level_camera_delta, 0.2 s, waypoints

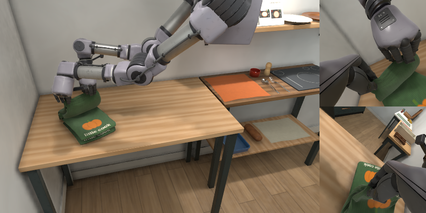R -328 586 1031, -11 96 27, 28 29 -92, 1, tips 15 35 125, 21 51 126, 5 52 126, -11 48 122, -28 48 109. L -424 585 951, -10 95 30, 50 31 -81, 2, tips 11 -38 125, 21 -54 127, 5 -55 127, -11 -49 123, -28 -49 109. Base. Camera 756, 0 55 84, 100 -1 0

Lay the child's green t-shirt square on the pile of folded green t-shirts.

R514512487495500496499t504533485i498481491m500490495r500499500l500500500 L509512488495501496498t508465483i498522490m500513493r501502499l499499500 B500500500
